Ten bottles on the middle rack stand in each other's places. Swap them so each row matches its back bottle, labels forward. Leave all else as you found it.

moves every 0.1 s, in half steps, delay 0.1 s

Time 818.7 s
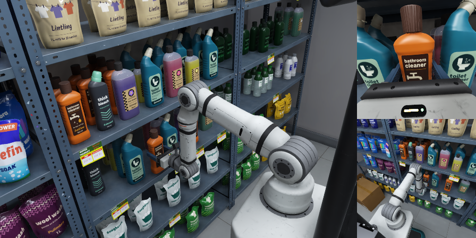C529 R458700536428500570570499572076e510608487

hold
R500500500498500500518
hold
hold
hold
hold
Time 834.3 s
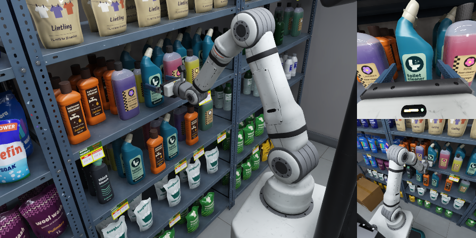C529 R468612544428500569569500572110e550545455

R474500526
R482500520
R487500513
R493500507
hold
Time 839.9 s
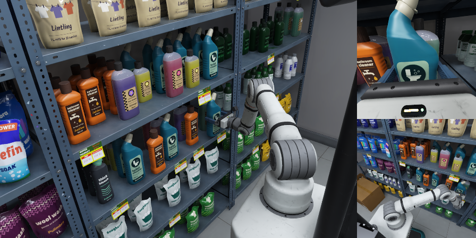C529 R537697614428500570570500572099e580622518

R489510507
R494510500
hold
R502500498
hold
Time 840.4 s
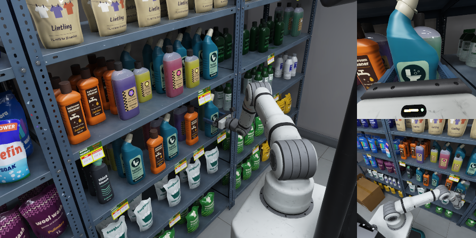C529 R536699615428500570570500572099e579625519

hold
R500504498500500500512
hold
hold
hold
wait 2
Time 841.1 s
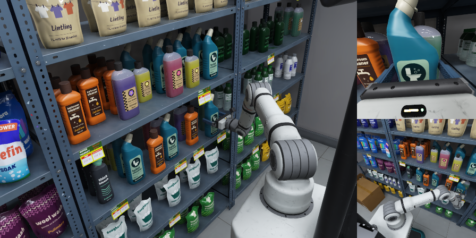C529 R536700615428500570570500572110e579626519

hold
hold
hold
hold
R515498487
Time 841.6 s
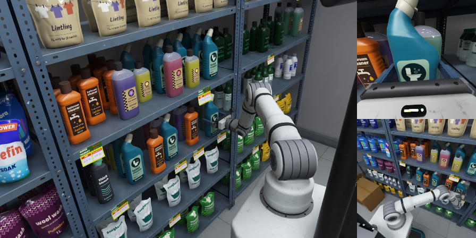C529 R536700615428500570570500572110e579626519

R532498469500500500484
R550498450
R555498433
R541498416
R514496405
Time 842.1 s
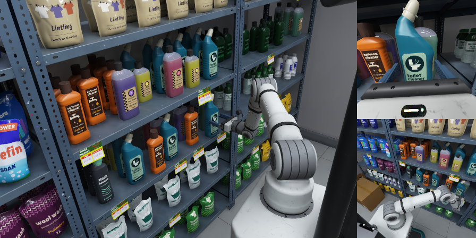C529 R545700605429500570570500571094e585620518

R476498404
R449498410
R428498424
R421498436
R423498460
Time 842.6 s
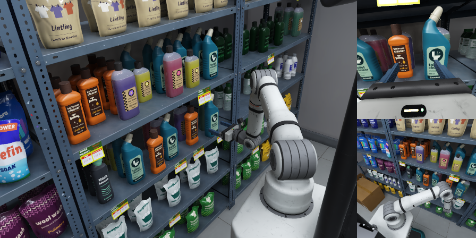C529 R536699581429500570570500571094e577610516

R430498482
R448500502
R465500513
R483500511
hold
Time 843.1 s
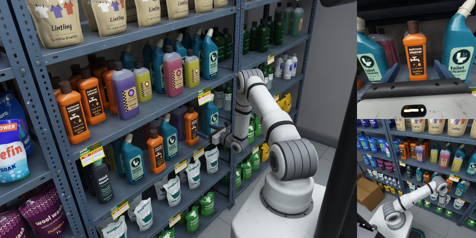C529 R522699579428500570570500572094e567610515

hold
R500500500
hold
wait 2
R487500513
R474500526
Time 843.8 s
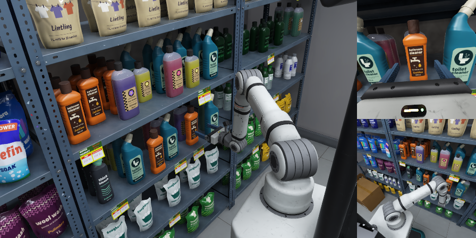C529 R521699580428500570570500572094e566610515

R461502535
R459502539
R457500542
R461498539
R467500533
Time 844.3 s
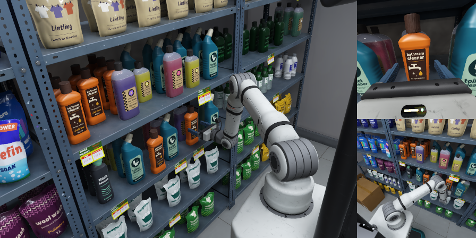C529 R510699590428499570570500572094e559614515

R472500526
R480500520
R485500515
R493500509
hold
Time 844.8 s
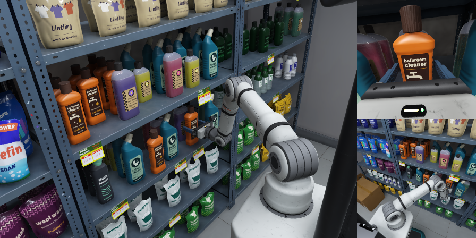C529 R505699595428500570570500572094e557616515

hold
R502498500500500500460
R500498500500500500460
R500500500500500500460
R500500500500500500460
R502500500500500500460
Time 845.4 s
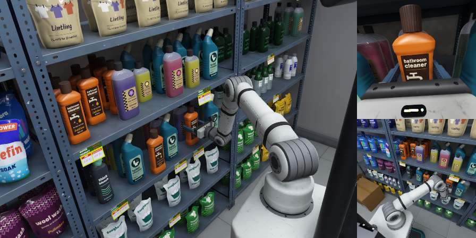C529 R505699595428500570570500572078e557616515

R502500500500500500490
R502498500500500500490
R500488500500500500490
R500478500500500500490
R500478500500500500500
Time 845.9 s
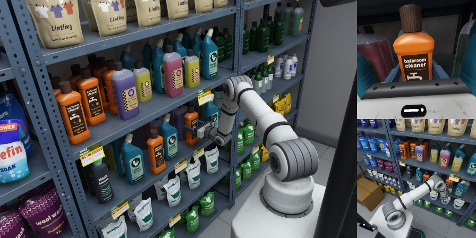C529 R505698595428500570570500572076e557615515

hold
R500492500
R500494500
hold
hold
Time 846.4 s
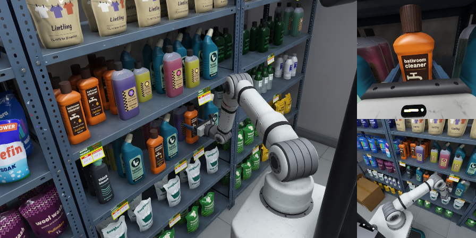C529 R505697595428500570570500572076e557613514

hold
R517496485
R533496467
R552496450
R561494437
R566490424
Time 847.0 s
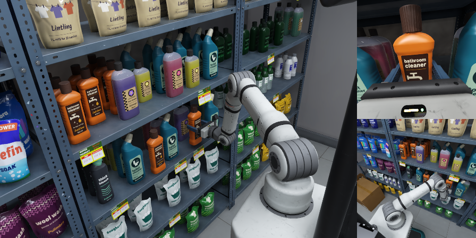C529 R513697587428500570570500572076e562609514

R559482415
R529466407
R496450406
R465440413
R450436422
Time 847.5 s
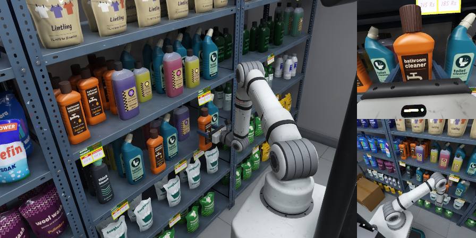C529 R521689565429501570570500571076e564596510

R438434429
R434432431
R432432431
R434434431
R434434433
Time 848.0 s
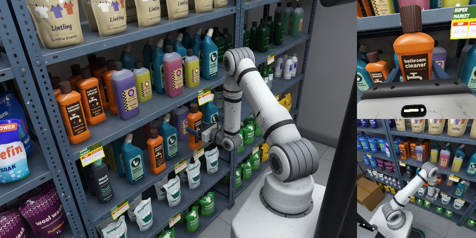C529 R505673546428501570570500572076e548579497

R434434433
R434434433
R434434433502500500500
R436434433
R436434433
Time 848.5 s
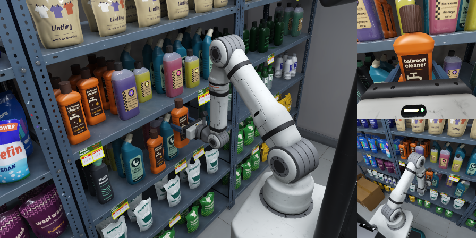C529 R487656529429500570570500571076e536563475

R434434433
R434434433
R434434433
R436434433
R436434433
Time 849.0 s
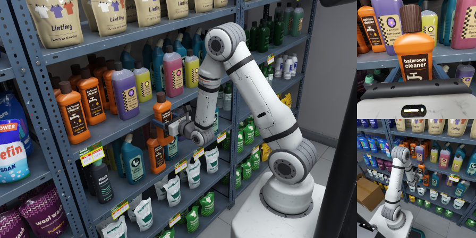C529 R470640511429500570570500571076e534550451

R434434433502498500500
R435434435
R435434435
R435434435
R431434439
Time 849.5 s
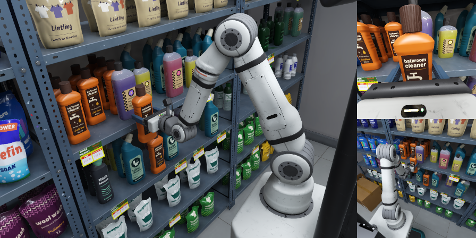C529 R453623494428500570570500572076e539543434

R422438452
R412444473
R406460508
R411474539
R424488556
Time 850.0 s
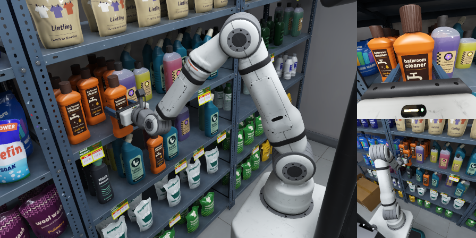C529 R434611486428500570570500572076e537543430

R440494557
R456498546
R467500537
R478506528
R486508521
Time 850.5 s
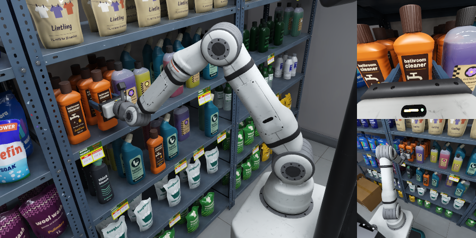C529 R417610499428500569569500572076e526550437

R493512511
R498512504
hold
hold
R502500500
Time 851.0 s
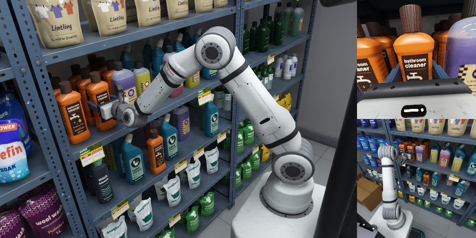C529 R416612501428500569569500572076e524552438

hold
R502502500500502498518
hold
hold
hold
hold
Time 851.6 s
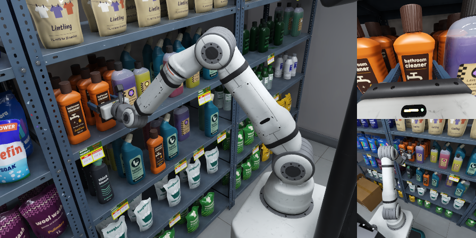C529 R416613501429500570570500571085e524552438

hold
hold
hold
R517498485
R533498467
R554498449
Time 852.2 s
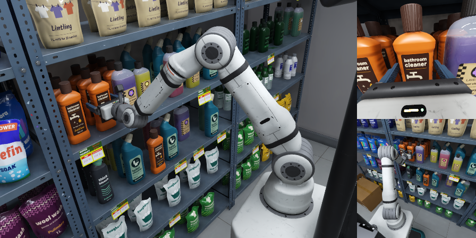C529 R418613499429500570570500571094e526550436

R568498444500500500516
R587498461
R599498486
R600498526
R589500555
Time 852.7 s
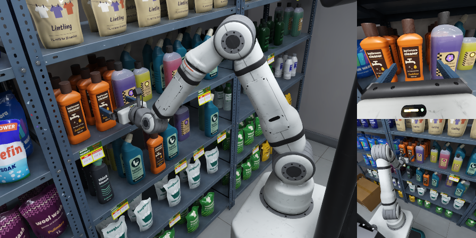C529 R439612491428500570570500572110e540542432

R570500569
R553500566
R532500552
R513500539500500502500
R502498522
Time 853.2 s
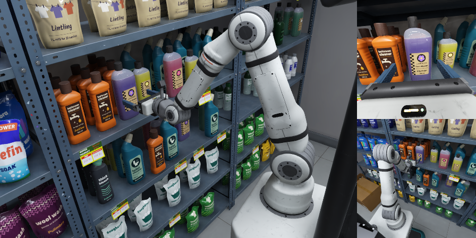C529 R453612506428500570570500572110e546541437

R501500508500500500500
hold
R500500500
hold
hold
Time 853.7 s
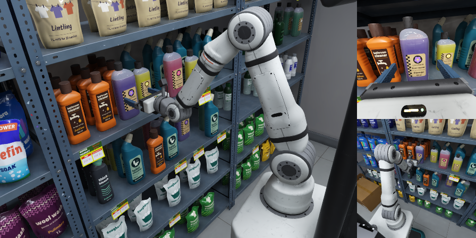C529 R453612508428500570570500572110e546541438

hold
R487500511
R470500523
R459500533
R457500538
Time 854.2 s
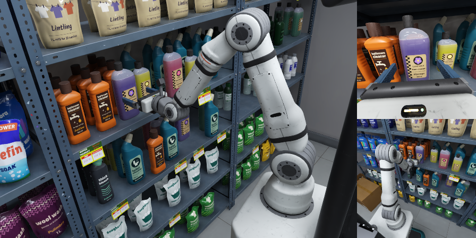C529 R449612511428500570570500572110e542543440

R459500539
R461500539
R465500535
R472498526
R482498520
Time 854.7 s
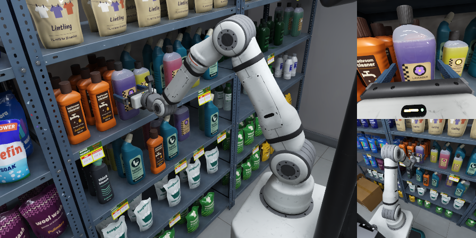C529 R439612521428500570570500572110e536547446

R487498513
R493500507
R496500502
hold
R502500500500500500460
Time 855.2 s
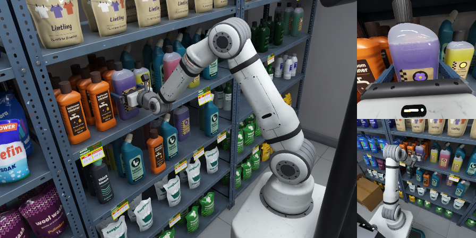C529 R436612523428500570570500572110e535548447

R500500500500500500460
R500500500500500500460
R500500498500500500460
R500500498500500500490
R500500498500500500490
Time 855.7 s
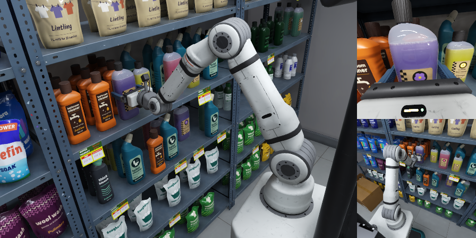C529 R436612523428500570570500572097e535548447

R500498500500500500490
R500488500500500500490
R500478500
R502476498
hold
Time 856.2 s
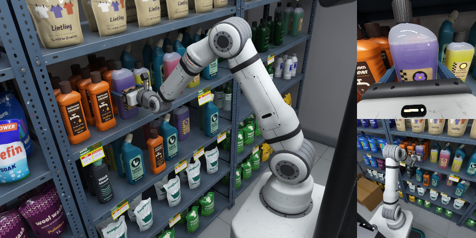C529 R436610523428501570570500572096e536547446

R502488498
hold
hold
hold
hold
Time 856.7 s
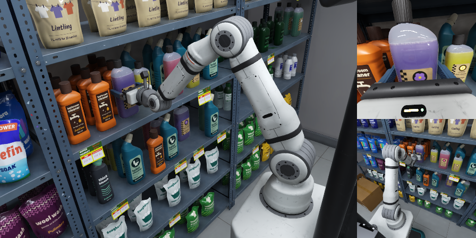C529 R436610523428500570570500572096e536547446

hold
R519494484
R535494467
R554492447
R565494439
R579502435
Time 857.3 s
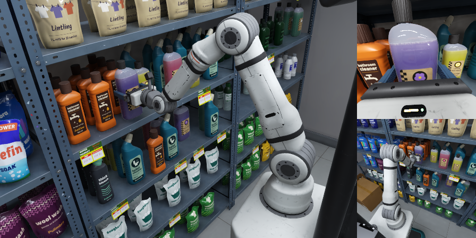C529 R444609516428500570570500572096e543542440

R588512443
R590532471
R589552503
R579568534
R570572549
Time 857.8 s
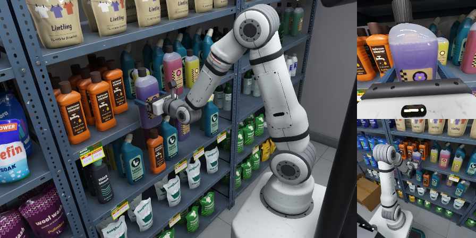C529 R466618508428500569569500572096e549541441

R565572557
R563572559
R561572559
R561572559
R561572559
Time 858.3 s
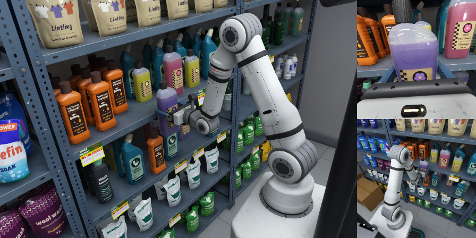C529 R480636522428500570570500572096e544548458

R561570559
R561570559
R559570557
R559572557498500502500
R561570559
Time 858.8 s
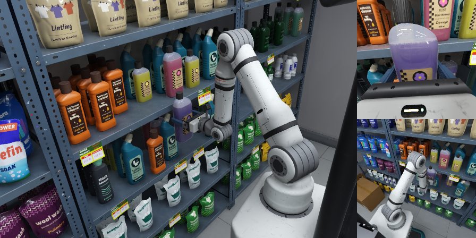C529 R497657539428500570570499572096e547568487

R561570559
R561570559
R559570557
R559570557
R559570559
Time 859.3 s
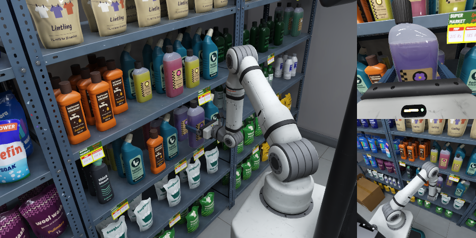C529 R511675554428500569569500572096e557583502

R553568564
R540566573
R519560581
R487542585
R457522584
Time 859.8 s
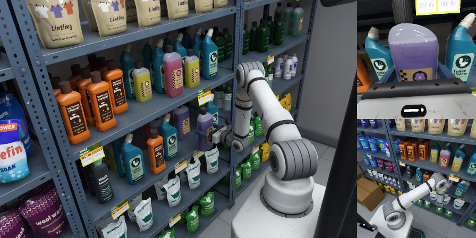C529 R522695575428500569569500572096e567606514

R442506573
R443498559
R451492544
R459490533
R470494525
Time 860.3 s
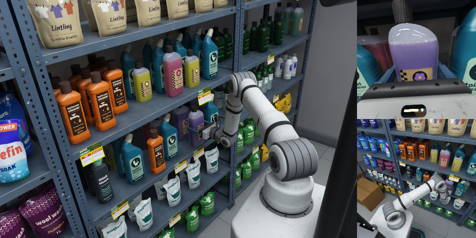C529 R509698591428500569569500572096e559613515

R477498518
R485504511
R492506505
hold
hold
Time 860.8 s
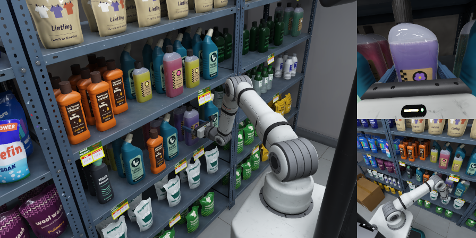C529 R505699595428500570570500572096e557616515

hold
R500504500498500500514
hold
hold
hold
R500498498500500500500
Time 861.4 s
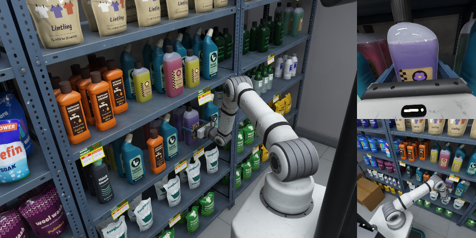C529 R505700595428500569569500572110e557616515

hold
hold
hold
hold
R517500485
R533500467
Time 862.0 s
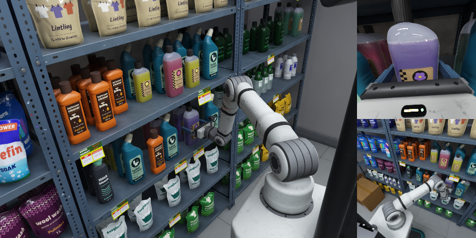C529 R505700595428500569569500572110e557616515

R552498450
R559496437500500500484
R556498423
R539498409
R504498401
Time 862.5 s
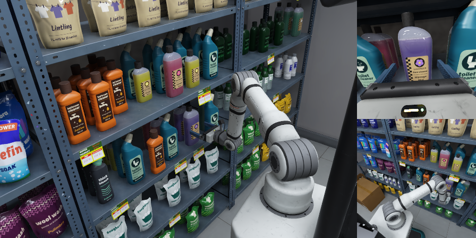C529 R518700579428501570570500572110e564609515

R472498400
R444498406
R431500411
R423500416
R421500420
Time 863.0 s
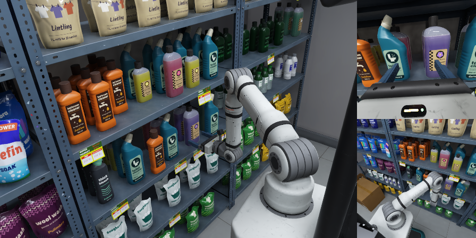C529 R508700554428500570570500572094e548607510

R421498420
R423498420
R423498420
R426500424
R432500431502500500500
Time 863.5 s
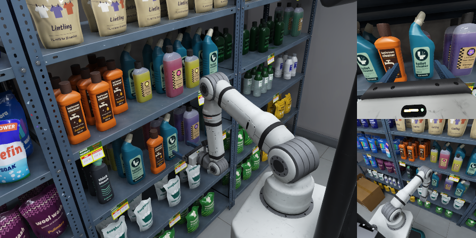C529 R489699535428500570570500572094e528607501

R443498442
R458498457
R472498470
R485500483
hold
